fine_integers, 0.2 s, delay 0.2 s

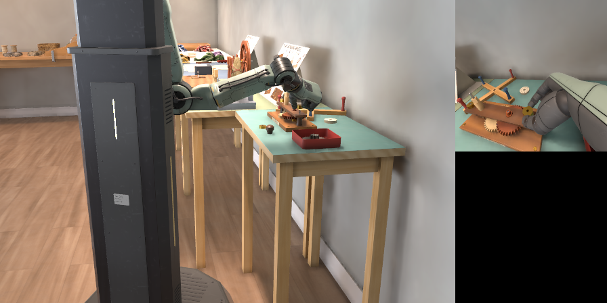R 407 -429 894, 65 29 -70, 41 -91 0, 10, tips 20 36 148, 21 76 150, 8 54 75, -13 51 68. Base. Camera -1243 -601 1216, 92 25 -29, 26 -97 -1
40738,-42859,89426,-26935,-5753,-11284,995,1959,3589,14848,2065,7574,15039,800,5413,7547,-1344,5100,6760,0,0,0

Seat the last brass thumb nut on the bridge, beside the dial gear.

40714,-42885,88998,-26976,-5825,-11399,0,2127,5121,14445,2286,6054,14603,793,5385,7615,-1342,5103,6752,-7,2,-2
